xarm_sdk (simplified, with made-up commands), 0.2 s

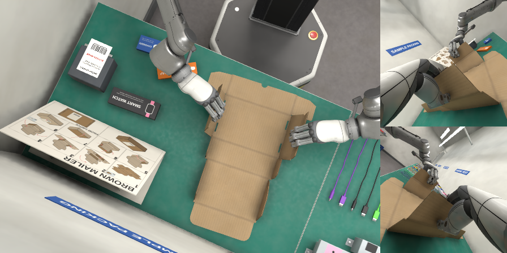R 545 -125 111, 32 45 -83, 29 79 54, 23, tips 16 32 133, 25 70 134, 6 72 135, -11 76 132. L 537 151 110, 34 -43 -83, -34 77 -54, 22, tips 16 -32 133, 25 -69 134, 6 -72 135, -11 -76 132. Base. Camera 788 -110 1414, -13 -5 -99, -34 94 0
right.set_servo_cartesian([545.2, -125.4, 110.8, 146.9, 7.0, 155.2])
right.set_gripper_position(189)
right.move_thumb(15.6, 32.0, 133.1)
right.move_index(24.7, 70.2, 134.2)
right.move_middle(6.4, 72.4, 134.9)
right.move_ring(-11.2, 76.3, 131.6)
left.set_servo_cartesian([536.6, 150.7, 109.6, -147.1, 6.8, -152.0])
left.set_gripper_position(182)
left.move_thumb(15.7, -32.3, 133.0)
left.move_index(24.7, -69.2, 134.5)
left.move_middle(6.3, -72.1, 134.8)
left.move_ring(-11.2, -75.9, 131.5)
base.move(0.0, 0.0, 0.0)

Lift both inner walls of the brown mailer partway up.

right.set_servo_cartesian([545.3, -125.3, 107.1, 146.8, 6.7, 155.2])
right.set_gripper_position(217)
right.move_thumb(14.6, 30.0, 134.1)
right.move_index(24.7, 73.2, 135.2)
right.move_middle(6.4, 73.6, 134.9)
right.move_ring(-11.2, 75.3, 131.6)
left.set_servo_cartesian([537.0, 150.1, 106.4, -146.9, 6.4, -151.9])
left.set_gripper_position(211)
left.move_thumb(14.7, -29.3, 133.0)
left.move_index(24.7, -71.2, 134.5)
left.move_middle(6.3, -72.4, 134.9)
left.move_ring(-11.2, -74.1, 131.3)
